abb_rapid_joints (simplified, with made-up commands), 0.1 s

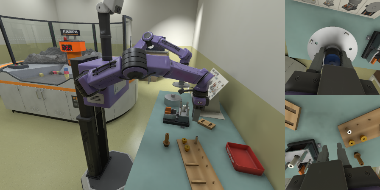R joints 121 18 49 74 -27 -86 64, 591 -127 127, 0 0 -100, 1 -100 0, 26. L joints 149 34 24 96 -21 -82 49, 521 282 180, 0 0 -100, 0 -100 0, 43. Torso joints 725. Base. Camera 466 -782 507, -22 89 -40, 97 24 2
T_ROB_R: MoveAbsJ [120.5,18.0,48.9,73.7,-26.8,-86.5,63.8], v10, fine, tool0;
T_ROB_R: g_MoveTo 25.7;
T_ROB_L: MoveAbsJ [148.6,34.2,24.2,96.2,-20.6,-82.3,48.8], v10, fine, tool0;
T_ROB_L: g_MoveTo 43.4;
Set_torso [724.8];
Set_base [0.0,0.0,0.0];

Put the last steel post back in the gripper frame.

T_ROB_R: MoveAbsJ [117.9,22.2,47.0,73.3,-30.3,-83.8,58.8], v300, fine, tool0;
T_ROB_L: MoveAbsJ [148.9,34.2,24.3,96.2,-20.4,-82.5,48.9], v20, fine, tool0;
T_ROB_L: g_MoveTo 33.3;
